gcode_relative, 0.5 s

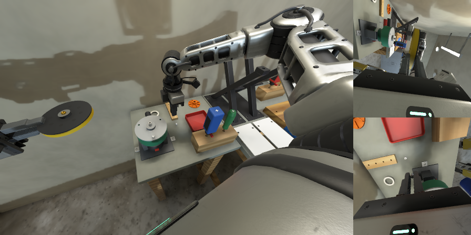R 431 -209 136, 0 0 -100, -99 17 0, 9. L 452 170 260, -8 -100 0, 0 0 100, 13. Base. Head -30 48. Camera 109 -39 501, 58 -33 -74, -50 -87 0

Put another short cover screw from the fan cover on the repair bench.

T1 G91 G1 X10.6 Y-52.9 Z-85.0 A0.0 B0.0 C0.0 S0.0
T2 G91 G1 X0.0 Y0.0 Z0.0 A0.0 B0.0 C0.0 S0.1
